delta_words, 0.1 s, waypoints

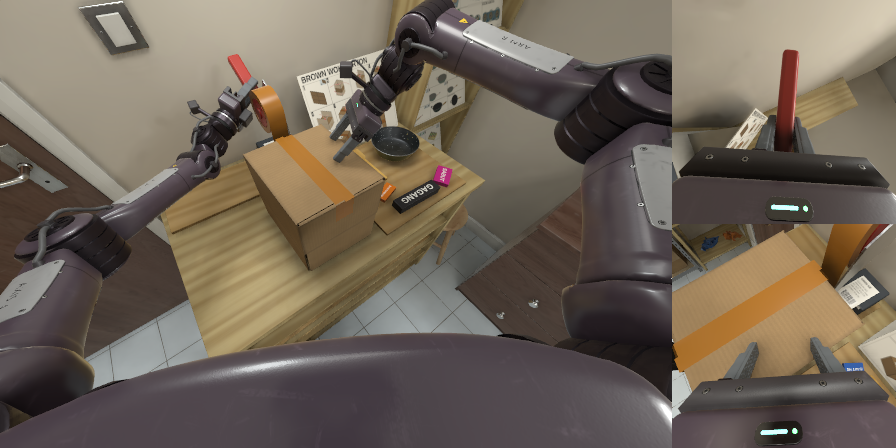R 3 360 478, -59 80 -7, -11 0 99, 75. L -235 313 678, 44 -25 86, 28 -87 -40, 22. Base. Head -6 56. Camera 1424, 0 83 56, 100 0 0

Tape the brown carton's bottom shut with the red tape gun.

R down 7 tipaway 0 close 1 L left 2 up 19 away 3 tipaway 4 tipleft 3 close 22 B500500501 E495499
